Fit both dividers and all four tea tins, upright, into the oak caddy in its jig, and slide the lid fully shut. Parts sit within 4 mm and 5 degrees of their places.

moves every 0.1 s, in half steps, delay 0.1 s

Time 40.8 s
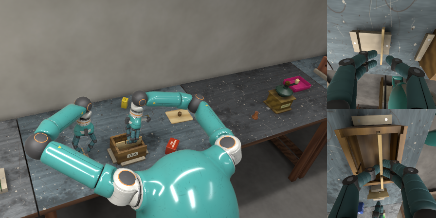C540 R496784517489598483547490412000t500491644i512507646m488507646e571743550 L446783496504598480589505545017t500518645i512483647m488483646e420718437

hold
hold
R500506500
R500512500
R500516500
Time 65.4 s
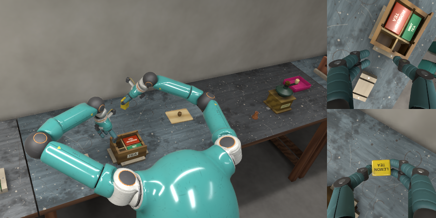C540 R484774575452584526547499588032t500475645i512524646m488524647e584741553 L468775511521596517581493442049t500533645i512468646m488468647e421716437

R507484364498532499500 L376498489492448506500
R505486364498532499500 L374500488492450506500
R505490362498532499500 L374502488494450505500
R507490364498532499500 L376502489496448505500
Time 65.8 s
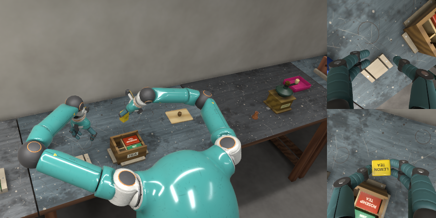C540 R486771547459584537566499575032t500475645i512524646m488524647e579738553 L441775509511598517597493477049t500533645i512468646m488468647e419717426

R507490364498530499500e411462463 L376502489496448505500
R506492366498530499500e412426453 L376502489496450505500
R506498381499528498500e420408445 L378502489498450506500
R505506399499526498500e430414440 L384508489500450506500
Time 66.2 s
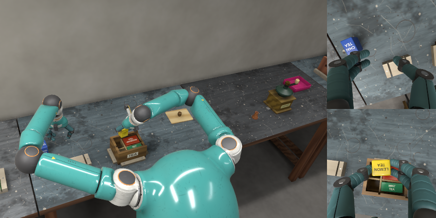C540 R488769519469584545581499558032t500475645i512524646m488524647e562729545 L414776506502599517599495515049t500533645i512468646m488468647e418718421

R503516434498520499500e453438453 L406518493502454507500
R501522469498514499500e474464469 L435530500502462507500
R502516492e489486486 L465532504501472504500
Re501494498 L486526506501484502500
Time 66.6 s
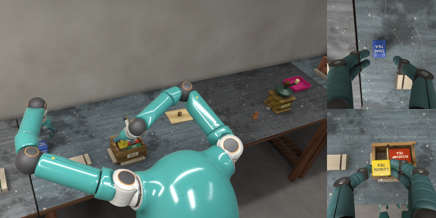C540 R489773507476584549588498547032t500475645i512524646m488524647e551715535 L396780505493598517589498545049t500533645i512468646m488468647e418720422

R500500500 L497516503502492501500
L502504501
hold
hold
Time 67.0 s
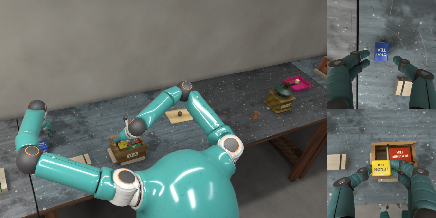C540 R489773507476584548588499547032t500475645i512524646m488524647e551715535 L395783505492598517586498550049t500533645i512468646m488468647e418721423

R500510500 L499508504
R502522501 L499520504
R502536501 L496532505
R499544502t500513496i500490497m500489497 L496538505t500496500i500504500m500504500
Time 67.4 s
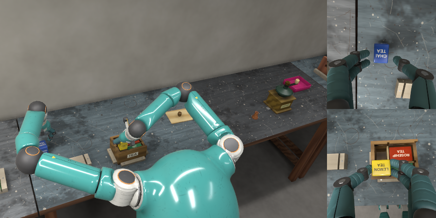C540 R489776507476584548588499547032t500475645i512524646m488524647e551716535 L395786506492598517586498550049t500533645i512468646m488468647e417721423

R500540500t500504499i500497499m500496499 L496534505499500502500t500495500i500505500m500505500
R500532500t500499500i500501500m500501500 L497524503m500505500
Rt500498500i500502500m500502500 L499512502t500495500i500505500m500505500
Rt500497500i500503500m500503500 Lt500495500i500505500m500505500
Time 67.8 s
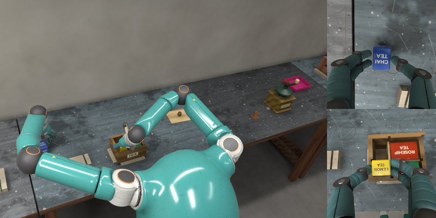C540 R489784507476584548588498547035t500473645i512525647m488525647e549721535 L394792507491598517586499551040t500529645i512472646m488472647e417724425

R500496500t500496500i500504500m500504500 Lt500495500m500505500
R500494500t500496500i500504500m500505500 Lt500501500i500505500m500501500
Lt500494498i500504499m500505498
R500500500500502500500t500499500 Lt500487496i500508498m500510497
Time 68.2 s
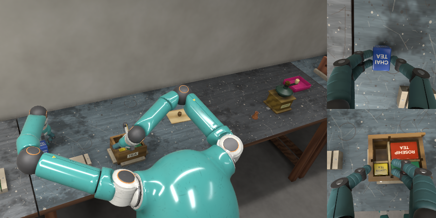C540 R489783507476584548588499547043t500469645i512529647m488529647e549721535 L394793507491598517586499550035t500527646i512475647m488475647e417724425

Lt500481493i500511496m500513496
R500500500500500500500 Lt500482494i500512496
R500498500 L500498500t500482494i500513496m500513496
R502488501 L502486501m500514496
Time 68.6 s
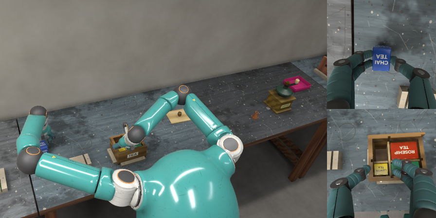C540 R489783507476584548589499546045t500468645i512530647m488531647e549721535 L394793507491598517586499550032t500525645i512476646m488476646e417724425

R505476506500502500500t500504500i500496500m500496500 L508474502
R520472525496508501500t500504499i500497499m500496499 L534464506500502500500
R540476549491516503500t500503500i500497500m500496500 L564458509
R561490576486524504500t500505499i500496499m500496499 L596460514e507474498
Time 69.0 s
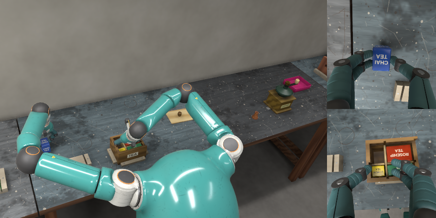C540 R492779510477585548590500543039t500471645i512528646m488528647e552719537 L399787508491598517587499550032t500525645i512476646m488476646e417722425

R572502594484528504500t500510498i500492499m500492499e604508556 L618466516e508474509
R579510600485532502500t500502500i500498500m500498500e612510550 L627470516500502500500e508480521
R579508600485534502500t500497501i500502501m500502501e613510540 L628468517e509480528
R579512598485534502500m500504501e612514529 L627472516499502498500e512480537
